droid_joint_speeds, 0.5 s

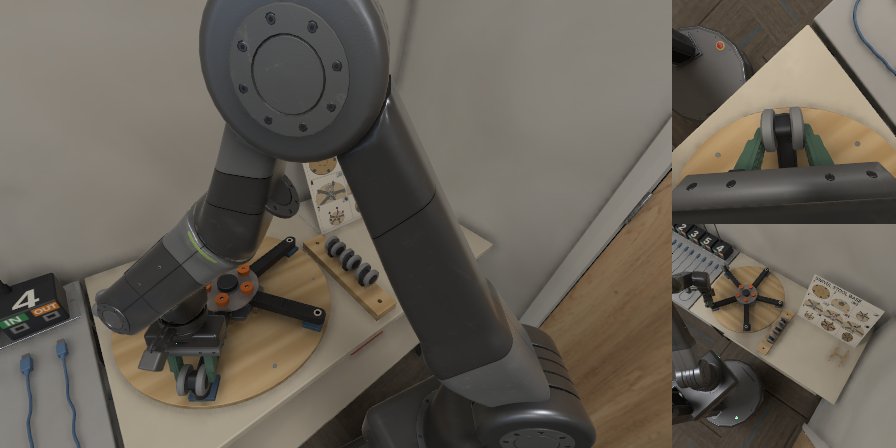R joints -56 46 90 13 46 -111, 344 377 78, -15 7 -99, 39 92 0, 44. Torso joints 462. Base. Camera 14 311 641, 69 -39 -61, -43 -90 9

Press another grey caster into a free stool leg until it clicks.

[-0.01, 0.09, 0.00, 0.02, -0.09, -0.02, 0.78, -0.001, 0.000, 0.000, 0.000]
